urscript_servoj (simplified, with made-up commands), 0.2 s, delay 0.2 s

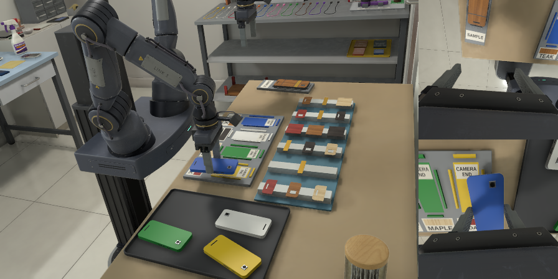R joints -3 21 -4 112 -26 50 11, 412 -242 69, 0 -1 -100, 9 -100 1, 63. L joints 12 -5 -5 101 -20 78 -13, 332 384 229, 0 0 -100, 1 -100 0, 110. Torso joints 482. Base. Camera 866 -1118 712, -40 77 -50, 91 38 -14
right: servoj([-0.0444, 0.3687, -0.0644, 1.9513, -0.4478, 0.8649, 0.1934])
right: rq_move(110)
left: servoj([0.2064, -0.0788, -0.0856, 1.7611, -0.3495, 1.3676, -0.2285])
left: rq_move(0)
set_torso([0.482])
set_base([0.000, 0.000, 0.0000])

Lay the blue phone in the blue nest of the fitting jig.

right: servoj([-0.2723, 0.4925, -0.0133, 1.9107, -0.4386, 0.8791, 0.4980])
right: rq_move(130)
set_base([0.000, 0.000, 0.0003])
